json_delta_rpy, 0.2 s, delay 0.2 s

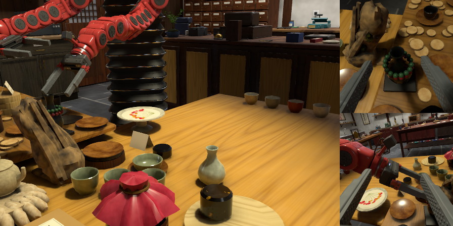R 649 -261 299, 40 91 -7, 87 -41 -29, 80. L 760 -181 184, 71 -37 -59, -46 -89 0, 80. Camera 1701 120 393, -96 3 -29, 4 100 -2

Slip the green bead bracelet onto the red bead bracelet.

{"right": {"position": {"x": -0.1, "y": -0.2, "z": 0.0}}, "left": {"position": {"x": -17.6, "y": 6.6, "z": 15.0}, "rotation": {"roll": -0.3, "pitch": 0.2, "yaw": 0.2}, "grip": 1.00}}
